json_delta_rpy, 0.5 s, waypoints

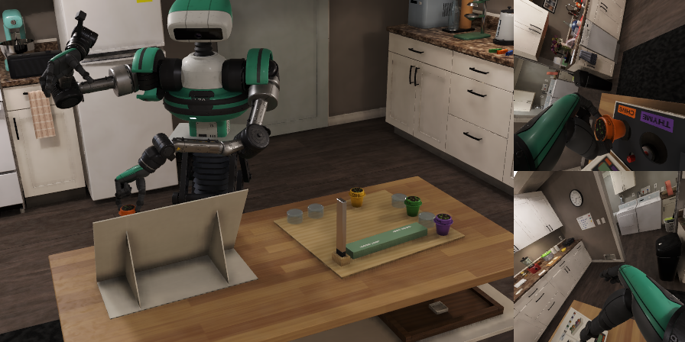R 557 -233 541, 68 51 -53, 59 -80 -2, 96, tips 15 -12 123, 21 106 124, 4 106 125, -13 107 122, -28 104 102. L 529 -122 148, 42 -8 -91, 15 99 -1, 28, tips 16 -16 125, 15 -72 125, 6 -45 63, -10 -43 56, -22 -42 51. Base. Camera 2175 525 983, -91 -14 -39, -13 99 -4

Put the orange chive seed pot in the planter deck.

{"right": {"position": {"x": 0.0, "y": 0.0, "z": -0.1}, "index": {"index_x": 0.0, "index_y": -0.1, "index_z": 0.0}}, "left": {"position": {"x": 3.6, "y": 0.9, "z": -41.0}, "grip": 0.13, "thumb": {"thumb_x": -1.0, "thumb_y": -9.0, "thumb_z": -1.0}, "index": {"index_x": 0.7, "index_y": 9.0, "index_z": -1.0}, "middle": {"middle_x": 0.0, "middle_y": 0.0, "middle_z": -0.1}, "ring": {"ring_x": -0.1, "ring_y": -0.2, "ring_z": -0.1}, "little": {"little_x": 0.4, "little_y": 0.0, "little_z": -0.1}}}
